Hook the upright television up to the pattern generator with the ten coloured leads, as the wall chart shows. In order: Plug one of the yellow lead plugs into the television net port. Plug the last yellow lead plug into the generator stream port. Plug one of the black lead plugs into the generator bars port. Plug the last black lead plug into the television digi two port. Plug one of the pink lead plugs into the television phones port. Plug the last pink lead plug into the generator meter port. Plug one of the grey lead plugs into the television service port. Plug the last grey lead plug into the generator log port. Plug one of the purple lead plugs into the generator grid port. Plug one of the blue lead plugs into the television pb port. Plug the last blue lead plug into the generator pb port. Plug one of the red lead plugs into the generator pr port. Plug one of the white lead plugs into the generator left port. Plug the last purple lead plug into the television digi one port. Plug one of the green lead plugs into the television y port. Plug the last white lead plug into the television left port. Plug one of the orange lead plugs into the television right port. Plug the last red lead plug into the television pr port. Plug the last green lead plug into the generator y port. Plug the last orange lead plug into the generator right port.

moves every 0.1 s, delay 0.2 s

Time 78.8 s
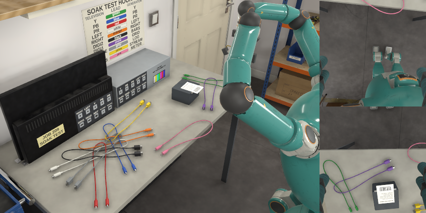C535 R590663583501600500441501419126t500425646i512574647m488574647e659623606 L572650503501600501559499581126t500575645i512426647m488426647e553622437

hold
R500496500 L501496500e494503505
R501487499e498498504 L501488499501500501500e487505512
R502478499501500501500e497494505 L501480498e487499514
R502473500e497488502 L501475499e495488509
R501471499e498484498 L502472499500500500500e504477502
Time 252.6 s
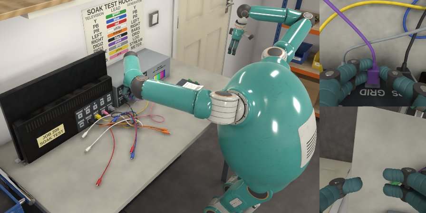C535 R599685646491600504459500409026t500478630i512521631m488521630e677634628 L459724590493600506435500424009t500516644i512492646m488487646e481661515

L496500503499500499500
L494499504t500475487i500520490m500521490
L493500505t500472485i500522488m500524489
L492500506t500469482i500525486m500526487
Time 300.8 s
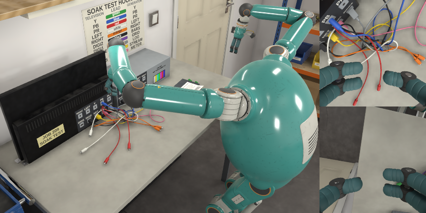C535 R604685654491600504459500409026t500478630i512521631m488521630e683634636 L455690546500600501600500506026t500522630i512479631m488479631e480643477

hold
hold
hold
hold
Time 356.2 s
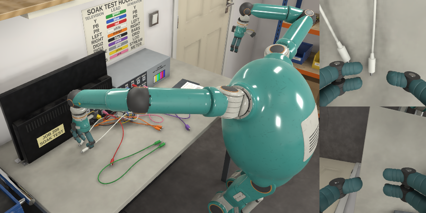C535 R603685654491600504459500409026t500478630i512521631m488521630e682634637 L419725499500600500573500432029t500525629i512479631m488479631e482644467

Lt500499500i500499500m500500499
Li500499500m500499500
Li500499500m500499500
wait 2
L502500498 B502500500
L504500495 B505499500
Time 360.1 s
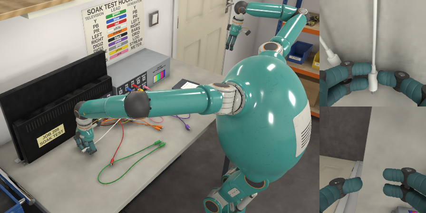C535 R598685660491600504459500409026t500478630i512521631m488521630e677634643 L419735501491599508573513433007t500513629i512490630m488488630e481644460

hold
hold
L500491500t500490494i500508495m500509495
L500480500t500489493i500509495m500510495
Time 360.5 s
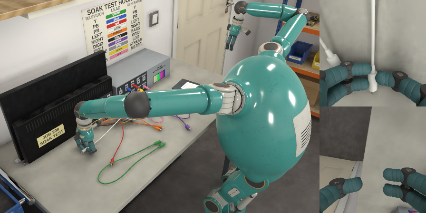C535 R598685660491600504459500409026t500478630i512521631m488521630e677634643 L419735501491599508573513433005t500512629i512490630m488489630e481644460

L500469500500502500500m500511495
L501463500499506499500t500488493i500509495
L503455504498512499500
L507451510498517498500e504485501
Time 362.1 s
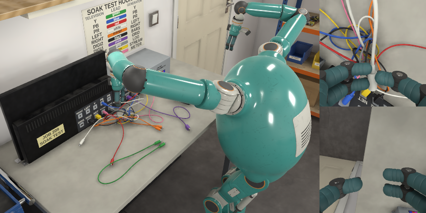C535 R598685660491600504459500409026t500478630i512521631m488521630e677634643 L455704551501600495489495401004t500511629i512491630m488489630e478631485

L536501549497521501500
L536501549497520501500
L535500548497520501500
L534501547497520502500e513501552
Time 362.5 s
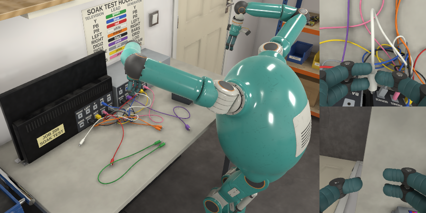C535 R598685660491600504459500409026t500478630i512521631m488521630e677634643 L470704572497599490459490409004t500511629i512491630m488489630e479631506

L529503545497518502500e516502549
L523507543498516502500e517507547
L512514537499510501500
L501518530500504501500
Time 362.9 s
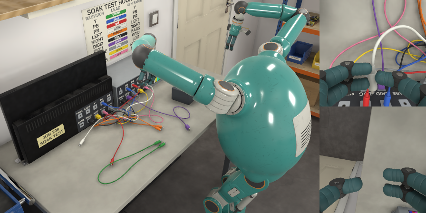C535 R598685660491600504459500409026t500478630i512521631m488521630e677634643 L482706592492599487437485424004t500511629i512491630m488489630e485632527

L493520522
L490517514
L493510507
hold
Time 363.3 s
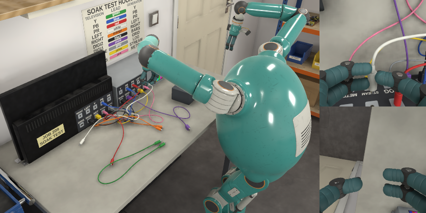C535 R598685660491600504459500409026t500478630i512521631m488521630e677633643 L480713602491599487434484427004t500511629i512491630m488489630e488639537

hold
hold
L495501503501500501500
L490501507501501501500
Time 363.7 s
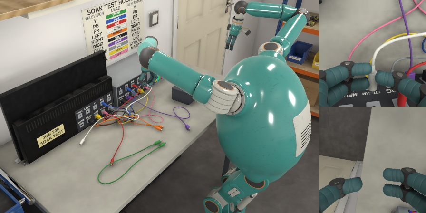C535 R598685660491600504459500409026t500478630i512521631m488521630e677633643 L480714603491599487434484427004t500511629i512491630m488489630e489640538

L488502508501501502500
L489501508502501502500
L491501506
L494500504
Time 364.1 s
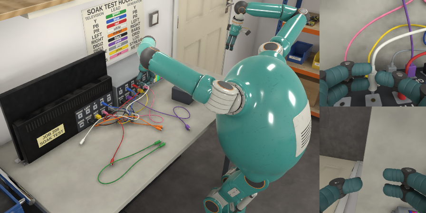C535 R598685660491600504459500409026t500478630i512521631m488521630e677633643 L475715606488599489433484427004t500511629i512491630m488489630e489642540

L496501503
L497501503
L497500503
L496500504
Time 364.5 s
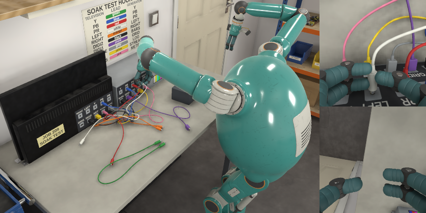C535 R598685660491600504459500409026t500478630i512521631m488521630e677633643 L473715607488599489433484427004t500511629i512491630m488489630e490643541

hold
hold
hold
L496500503t500487492i500511494m500512494
L495499504t500487491
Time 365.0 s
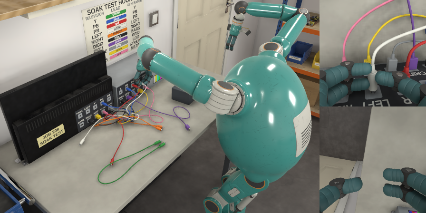C535 R598685660491600504459500409026t500478630i512521631m488521630e677633643 L473715607488599489433484427004t500512629i512491630m488489630e490644542

L494499505
L493499506
L492500506t500486491
L491500507
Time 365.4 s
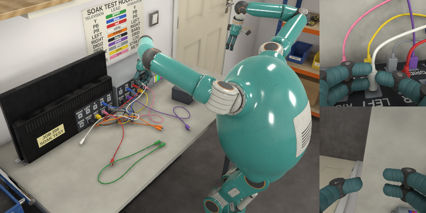C535 R598685660491600504459500409026t500478630i512521631m488521630e677633643 L473715608488599489433484427004t500512629i512491630m488489630e491644543

L492500507
hold
L492501506
hold
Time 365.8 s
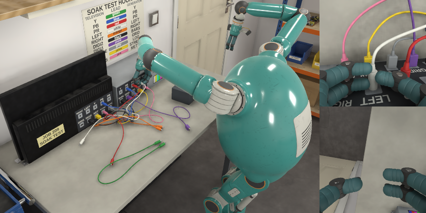C535 R599685660491600504459500409026t500478630i512521631m488521630e677633643 L472715609488599489433484427004t500512629i512491630m488489631e492645544

hold
L496500503
L499500500e499493497
L500500500t500490494i500507496m500508496
Lt500499498i500499499m500501498
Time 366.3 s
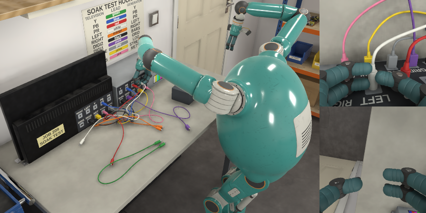C535 R598685660491600504459500409026t500478630i512521631m488521630e677633643 L472715608488599490433484427004t500512629i512491630m488489631e491644543

Lt500504500i500494500m500496500
Lt500505500i500493501m500495500
Lt500505500i500493501m500495500
Lt500503500i500497500m500497500
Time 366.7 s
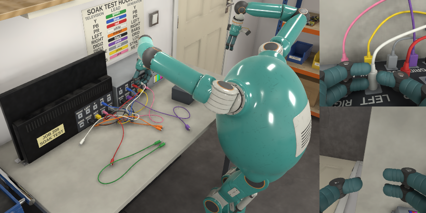C535 R598685660491600504459500409026t500478630i512521631m488521630e677633643 L472714609488599490433484427011t500515629i512487630m488486631e491643543

Lt500501500m500499500
Lt500501500i500499500m500499500
L500497500m500499500
L501493499t500504500i500496500m500496500
L508489493t500504500i500495500m500496500
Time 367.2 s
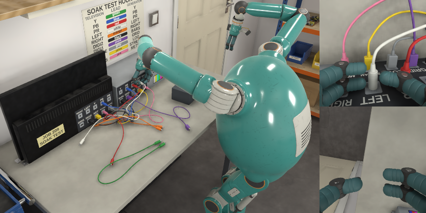C535 R598685660491600504459500409026t500478630i512521631m488521630e677633643 L472714609488599490433484427017t500518629i512484630m488484631e491643543

L516487487i500496500
L520484484m500498500
L521484483
L519486485
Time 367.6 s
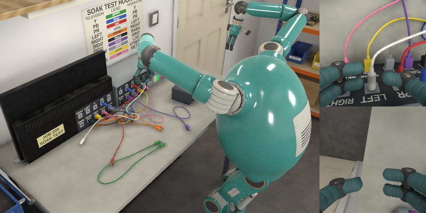C535 R598685660491600504459500409026t500478630i512521631m488521630e677633643 L476710605488599490433484427025t500521629i512479631m488480631e489637537

L516489487
L509494492
Le501495499
hold
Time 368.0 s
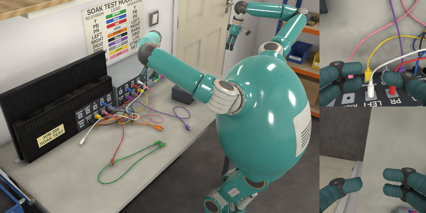C535 R598685660491600504459500409026t500478630i512521631m488521630e677633643 L484704599487599490433484427026t500522629i512479631m488479631e487633532

hold
Lt500501501
Lt500506507i500494506m500494506
Lt500522516i500478515m500478515
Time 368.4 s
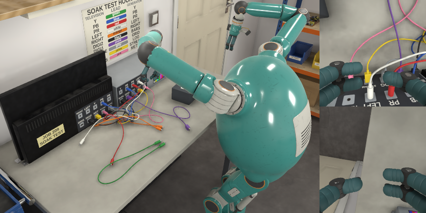C535 R598685660491600504459500409026t500478630i512521631m488521630e677633643 L484704599488599490433484427026t500522629i512479631m488479631e488632532

Lt500536516i500459516m500459516
Lt500541510i500455509m500455509
hold
Lt500519498i500484498m500484498
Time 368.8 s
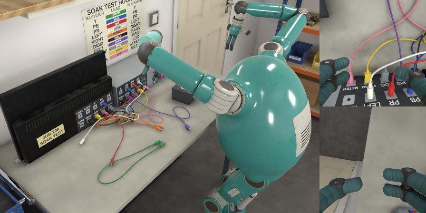C535 R598685660491600504459500409026t500478630i512521631m488521630e677633643 L484704599488599490433484427097t500556647i512442648m488442648e488632532

hold
hold
hold
B499503500
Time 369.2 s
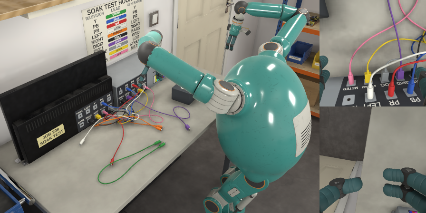C535 R598685660491600504459500409026t500478630i512521631m488521630e677633643 L484704599488599490433484427126t500574646i512426646m488426647e488632532

B497508500
B496514500
B494520500
B492525499
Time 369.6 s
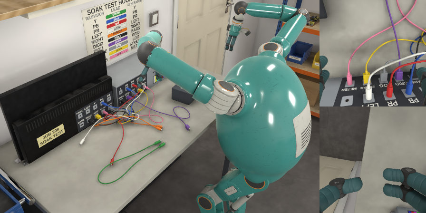C535 R597685658491600504459500409026t500478630i512521631m488521630e676633640 L483704596488599489433484427126t500575645i512426646m488426647e486632529

B491529499
B491532499
B490534500
B489536500
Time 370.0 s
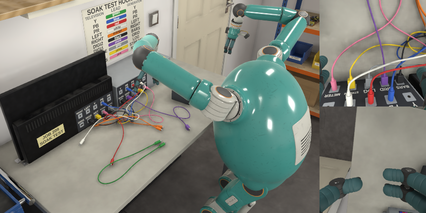C535 R593685647491600504459500409026t500478630i512521631m488521630e673633632 L479704586488599490433484427126t500575645i512426646m488426647e483632521

B489536499
B490535499
B490534500
B490532500
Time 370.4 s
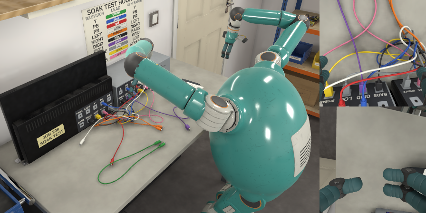C535 R587685630491600504459500409026t500478630i512521631m488521630e665633614 L472704570488599490433484427126t500575645i512426646m488426647e476632503

B492527499
B493523499
B494518500
B496513500
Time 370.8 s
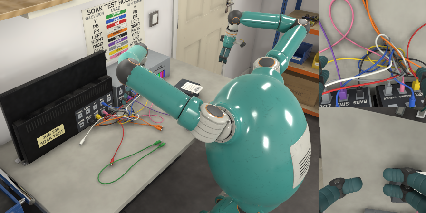C535 R582685619491600504459500409026t500478630i512521631m488521630e661633602 L467704558488599490433484427126t500575645i512426646m488426647e471632491

B498507500
hold
hold
hold
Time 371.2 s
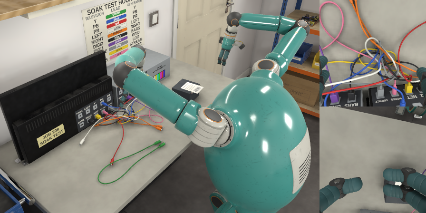C535 R580685615491600504459500409026t500478630i512521631m488521630e659633598 L466704554488599490433484427126t500575645i512426646m488426647e469632488

hold
hold
hold
hold
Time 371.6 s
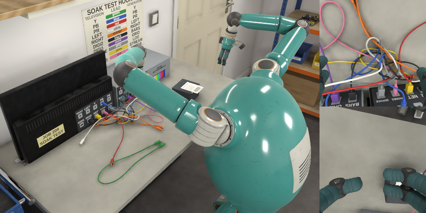C535 R580685615491600504459500409026t500478630i512521631m488521630e659633598 L466704555488599490433484427126t500575645i512426646m488426647e469632488

L512500497499488500500t500496500i500504500m500504500
L524499493499475500500t500488500i500512500m500512500
L531499492498466501500t500488500i500512500m500512500
L532499492498462501500t500490500i500512500m500511500e508491507
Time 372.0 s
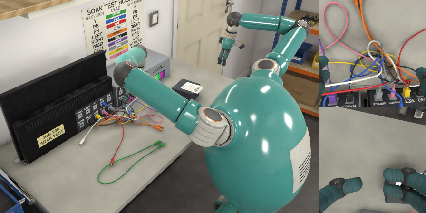C535 R580685615491600504459500409026t500478630i512521631m488521630e659633598 L471704553489599487447483417122t500570646i512431647m488431647e470631489

L533500492498460500500t500493500i500512500m500511500e508490506
L533499491497459499500t500494500i500512500m500511500e507490503
L532499490497459499500t500495500i500512500m500511500e505493503
L532499491497459499500t500494500i500512500m500511500e503493499
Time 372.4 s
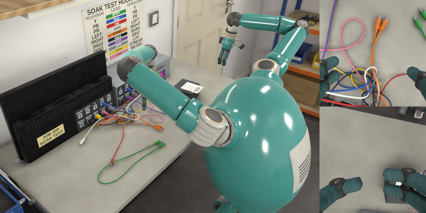C535 R580685615491600504459500409026t500478630i512521631m488521630e659633598 L485704550497598480501480402095t500558646i512447647m488446647e473627491

L532500491497460499500t500493500i500512500m500511500e503492498
L531498491498460499500t500492500i500512500m500511500e503488495
L532499491498459498500t500491500i500512500m500512500e501489493
L532500490498459497500t500491500i500512500m500512500e500489491
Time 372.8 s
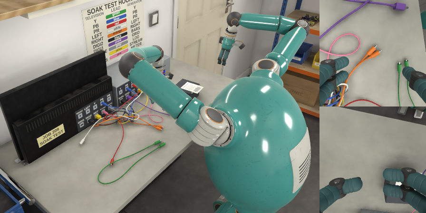C535 R580685615491600504459500409026t500478630i512521631m488521630e659633598 L499703546510597479556478420074t500551646i512461647m488459647e475623490

L532499490498459497500t500491500i500512500m500512500e501486490
L532499490498459498500t500491500i500512500m500513500e503483489
Re500496499 L532505490498459497500t500489500i500505500m500506500e504485491
L529509491499460497500t500488500i500505500m500506500e505486492
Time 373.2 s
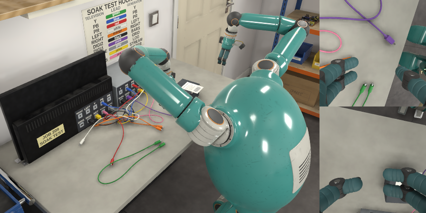C535 R580685615491600504459500409026t500478630i512521631m488521630e659633598 L514703542522597487591475467050t500540646i512474647m488473647e476617486

L525517491499460497500t500487500i500502500e506488495
L520521494500463497500t500497500e510487500
L512525496500473498500t500494498i500506498m500507498e510493507
L505524498500484499500t500495500i500501500m500501500e506501510
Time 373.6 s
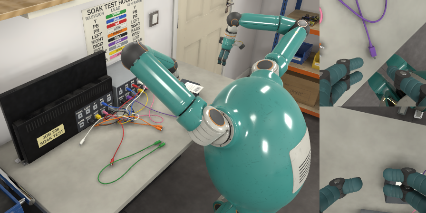C535 R580685615491600504459500409026t500478630i512521631m488521630e659633598 L525710539529596502593471522032t500527646i512479647m488478647e479611484

L500516500500493499500t500491498i500505499m500505499e502502506
Lt500485495i500509497m500510497e501500502
Lt500499500i500498500m500498500
Li500495501m500495501
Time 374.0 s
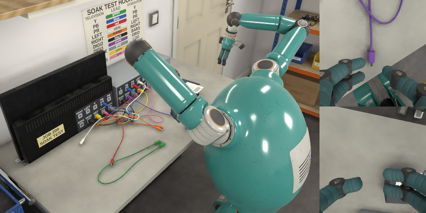C535 R580685615491600504459500409026t500478630i512521631m488521630e659633598 L526717538530595506589470535017t500519644i512484645m488484646e481611487

L500501500500500499500t500502503i500498502m500498502
L499509501501500496500t500500501i500501501
L498517502503500492500t500495499i500505499m500506499
L498522502504499489500t500499500i500501500m500501500
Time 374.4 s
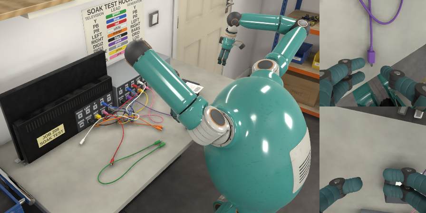C535 R581685615491600504459500409026t500478630i512521631m488521630e659633598 L526718539532595507588468535019t500519645i512482646m488483647e479613487

L498521502504499490500t500494499i500504499m500504499
L498518501502500494500t500501501i500499501m500499501
L500514500t500501501i500500501
L501511500
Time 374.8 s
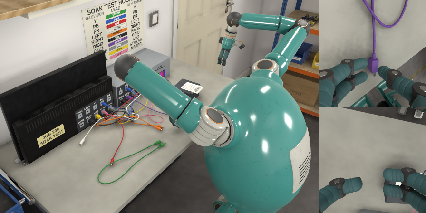C535 R580685615491600504459500409026t500478630i512521631m488521630e659633598 L526727539544589511583455534012t500515645i512485646m488486646e470626485

L501508501m500499500
L503505501
L506502502
L508502503
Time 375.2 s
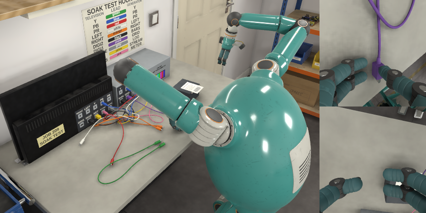C535 R580685615491600504459500409026t500478630i512521631m488521630e659633598 L526730540544589511583455533016t500517646i512484647m488484647e470628487

L508502503
L507503502500500500500
L507504502t500499500
L506504502
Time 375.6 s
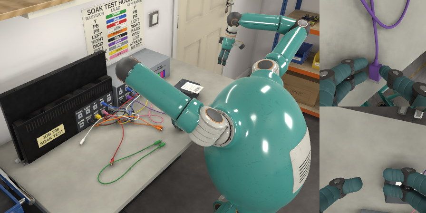C535 R581685615491600504459500409026t500478630i512521631m488521630e659633598 L529730541544589512583454533017t500519646i512484647m488484647e472628489

L505504501i500503500m500504500
Li500504500m500499500
L502503500i500503501
Li500503501
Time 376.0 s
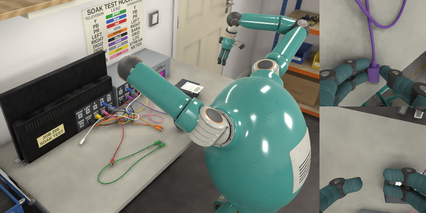C535 R580685615491600504459500409026t500478630i512521631m488521630e659633598 L531731541544589512583455533013t500519646i512489646m488487646e473628491

Li500503500
Lt500498499i500499500
Lt500493497i500502499m500501500
Lt500488495i500506497m500505499
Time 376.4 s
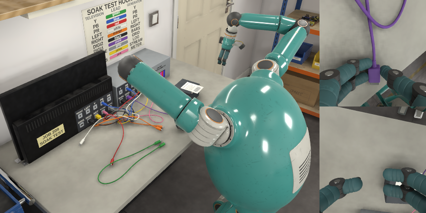C535 R580685615491600504459500409026t500478630i512521631m488521630e659633598 L531731542544589512583455533013t500519646i512491646m488487645e473628491

L501501500499500501500t500485494i500509496m500507498
L503499500496500508500
L504498501494500515500t500487495
L505499501493500519500
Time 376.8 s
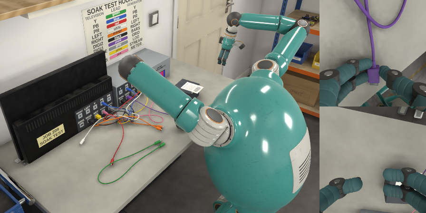C535 R580685615491600504459500409026t500478630i512521631m488521630e659633598 L531731542540591509585459534010t500516645i512491646m488487645e477625494

L504501501492500520500
L504503500492500520500
L503504500492499518500
L502504499495499511500
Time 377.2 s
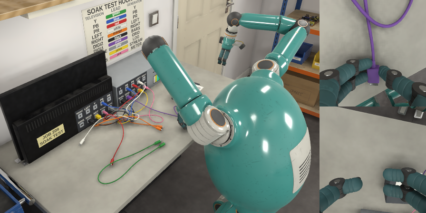C535 R581685615491600504459500409026t500478630i512521631m488521630e659633598 L532730542513599499592489537010t500516645i512491646m488487645e500613507

L500503499498500504500
hold
hold
L499492498t500486494i500509496m500508497e502494496
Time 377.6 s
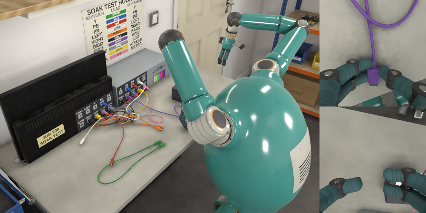C535 R580685615491600504459500409026t500478630i512521631m488521630e659633598 L533731542502600495593500538010t500516645i512491646m488487645e508611510

L499481498500501500500t500485494i500510496m500509497e499486489
L500469500500505500500
L501461500500510500500t500485494
L500452500500519500500i500511495e477486474
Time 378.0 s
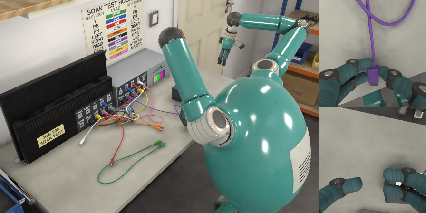C535 R580685615491600504459500409026t500478630i512521631m488521630e659633598 L532723542502600494594500535010t500516645i512491646m488486646e507607506

L497446499500526500500
L487445498501530500500
L476450495501532500500
L460463492500533500500
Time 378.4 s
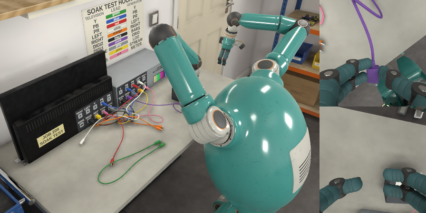C535 R580685615491600504459500409026t500478630i512521631m488521630e659633598 L530702542500600495600500501010t500515645i512491646m488486646e498601493

L447480490500533501500e464508466
L441492489500533501500e465513467
L440497488500533501500e467516467
L439500488501533501500e469519467
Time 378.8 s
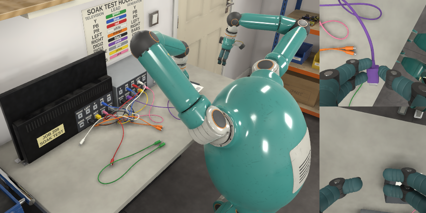C535 R580685615491600504459500409026t500478630i512521631m488521630e659633598 L510691537498600495589500454010t500515645i512491646m488486646e482603478

L439500488501533501500e473519467
L439500488500533501500e478518469
L438500488500533501500e481518470
L439500488500533501500
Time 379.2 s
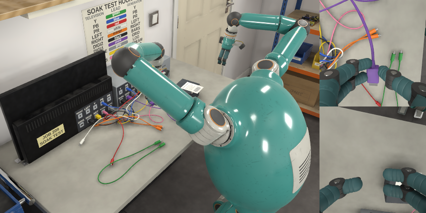C535 R580685615491600504459500409026t500478630i512521631m488521630e659633598 L484691532496600497557500418010t500515645i512491646m488486646e470611464

L439499488500534501500
L439501488500533501500
L440501488501533501500e491515485
L440502489501533502500e493513490
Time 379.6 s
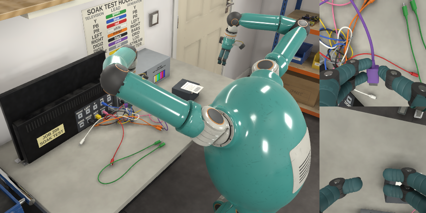C535 R580685615491600504459500409026t500478630i512521631m488521630e659633598 L458691526496600499513500401010t500515645i512491646m488486646e464620453

L441505490500533502500
L444518493499533501500
L450529498500533501500
L463540503500530502500
